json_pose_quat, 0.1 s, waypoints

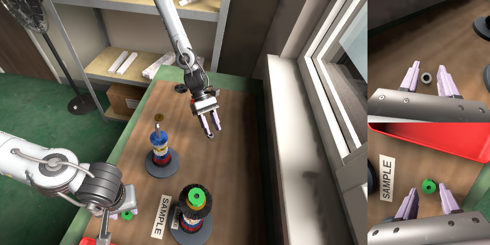R 320 -199 54, 0 0 -100, -80 -60 0, 45. L 468 181 58, 59 -49 -64, -64 -77 0, 39. Base. Camera 516 -263 615, -23 60 -77, 92 38 2
{"right": {"position": [0.320, -0.199, 0.054], "rotation": [0.002, -0.893, 0.450, 0.001], "gripper": 0.045}, "left": {"position": [0.468, 0.181, 0.058], "rotation": [0.144, 0.850, -0.311, 0.399], "gripper": 0.039}, "base": [0.000, 0.000, 0.000]}

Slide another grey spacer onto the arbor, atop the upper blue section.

{"right": {"position": [0.320, -0.199, 0.055], "rotation": [0.002, -0.894, 0.448, -0.001]}, "left": {"position": [0.468, 0.181, 0.038], "rotation": [0.149, 0.848, -0.317, 0.398]}}
